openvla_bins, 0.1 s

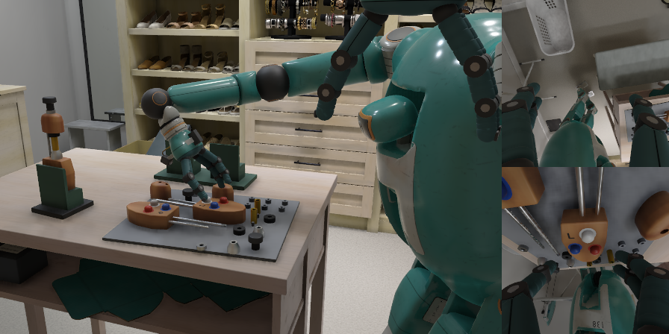R -88 47 1093, 56 83 1, 39 -28 88, 86, tips 0 -52 146, 12 51 147, -12 50 147. L 138 -50 431, 0 95 30, -85 -16 50, 126, tips 0 75 145, 12 -74 147, -12 -74 147. Base. Camera 466, 0 -95 -31

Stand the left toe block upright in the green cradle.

128 131 130 128 128 128 174 128 128 128 128 128 128 128 128 128 128 128 128 128 128 128 255 128 128 128 128 128 128 128 128 128 128 128 128
